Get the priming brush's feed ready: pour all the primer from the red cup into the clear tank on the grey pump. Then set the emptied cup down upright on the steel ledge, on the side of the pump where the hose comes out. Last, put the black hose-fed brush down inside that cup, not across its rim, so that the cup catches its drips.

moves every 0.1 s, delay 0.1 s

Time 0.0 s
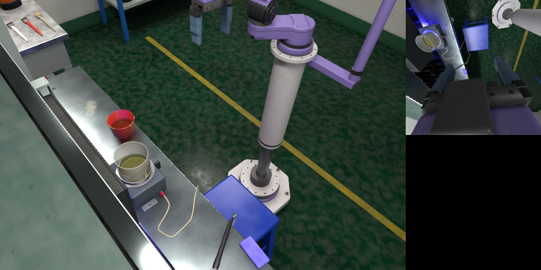C550 R507623437500599487574509566094e551559495

hold
R498502501500499500500
R494506502501498501494
R486512505502495502500
R478518508504492504486
R470526511505489505500
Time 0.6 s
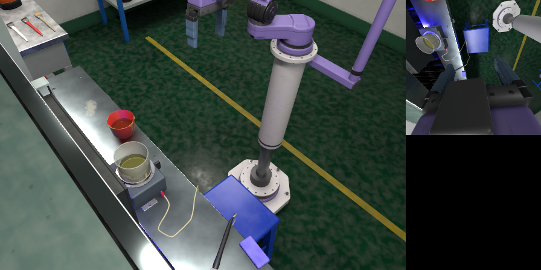C550 R502627439498599489570509571094e550559494

R462532513505486506479
R458535514505485507500
R457536514505485508493
R457536514505485509500
R458535513504485509493
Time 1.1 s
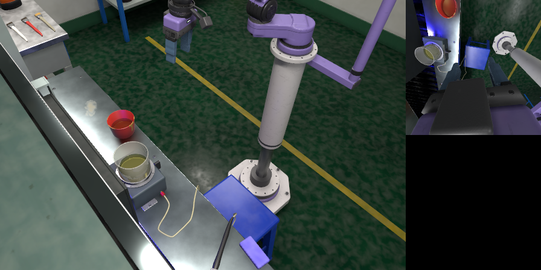C550 R480646446487599497547509588066e537561486

R459535511503485509500
R459536511503485509494
R459536511502485509500
R460535510501486509495
R461535508501487508500
